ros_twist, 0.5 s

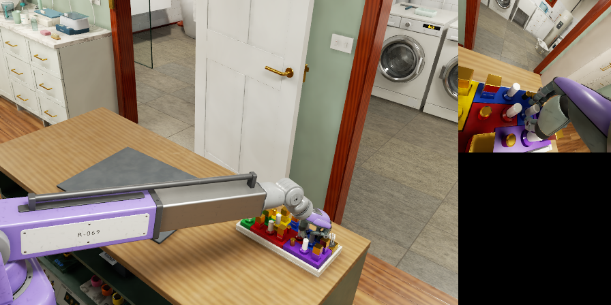R 881 -170 69, 1 0 -100, 94 -34 1, 24, tips 15 28 122, 23 67 123, 6 67 123, -8 30 76, -18 31 67. Base. Camera 9 -794 982, 55 66 -52, 78 -62 5

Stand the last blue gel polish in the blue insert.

twist: {linear: {x: -0.002, y: -0.001, z: 0.109}, angular: {x: 0.00, y: 0.00, z: 0.00}}
gripper: {position: 0.024}
thumb: {thumb_x: 0.000, thumb_y: 0.000, thumb_z: 0.000}
index: {index_x: 0.000, index_y: 0.000, index_z: 0.000}
middle: {middle_x: 0.000, middle_y: 0.000, middle_z: 0.000}
ring: {ring_x: 0.000, ring_y: 0.001, ring_z: 0.002}
little: {little_x: 0.000, little_y: 0.000, little_z: 0.000}
cmd_vel: {linear: {x: 0.000, y: 0.000}, angular: {z: 0.000}}
